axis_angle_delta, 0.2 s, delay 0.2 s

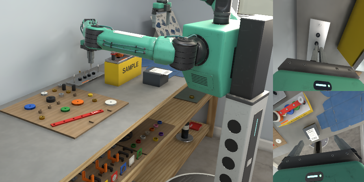R 489 -113 1185, 0 0 -100, 0 -100 0, 110. L 754 190 966, 0 0 -100, -97 -24 0, 7. Base. Camera -630 1278 1496, 63 -68 -38, -72 -69 3

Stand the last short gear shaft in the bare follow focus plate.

right position: 0.0 0.0 0.0
left position: 1.7 -3.1 -3.1; rotation: -0.67 -0.75 -0.01 0.3; gripper: 0.0
base: 0.0 0.0 0.0
